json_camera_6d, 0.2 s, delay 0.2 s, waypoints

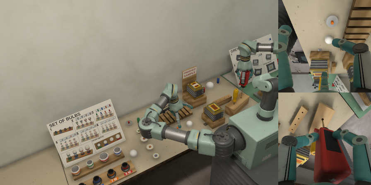R 697 -88 1744, 16 81 56, 58 38 -72, 38, tips 0 -22 144, 25 14 146, -27 14 146. L 251 147 1650, 30 68 67, -80 -20 56, 121, tips 0 27 146, 71 -41 147, -83 -48 140. Base. Camera 1344, -12 -77 -63
{"right": {"position": [0.697, -0.088, 1.744], "rotation": [0.795, -0.445, 0.413, 0.585, 0.378, -0.718], "gripper": 0.038, "thumb": [0.000, -0.022, 0.144], "index": [0.025, 0.014, 0.146], "middle": [-0.027, 0.014, 0.146]}, "left": {"position": [0.251, 0.147, 1.650], "rotation": [-0.517, 0.708, -0.482, -0.802, -0.203, 0.562], "gripper": 0.121, "thumb": [0.000, 0.027, 0.146], "index": [0.071, -0.041, 0.147], "middle": [-0.083, -0.048, 0.140]}, "base": [0.000, 0.000, 0.000]}

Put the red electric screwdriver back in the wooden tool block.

{"right": {"position": [0.698, -0.079, 1.751], "rotation": [0.790, -0.448, 0.419, 0.591, 0.374, -0.715], "gripper": 0.023, "thumb": [-0.001, -0.018, 0.143], "index": [-0.003, 0.008, 0.133], "middle": [0.004, 0.008, 0.131]}, "left": {"position": [0.251, 0.147, 1.650], "rotation": [-0.514, 0.715, -0.474, -0.800, -0.201, 0.565], "gripper": 0.120, "thumb": [0.000, 0.027, 0.146], "index": [0.071, -0.041, 0.147], "middle": [-0.083, -0.049, 0.139]}, "base": [0.000, 0.000, 0.000]}
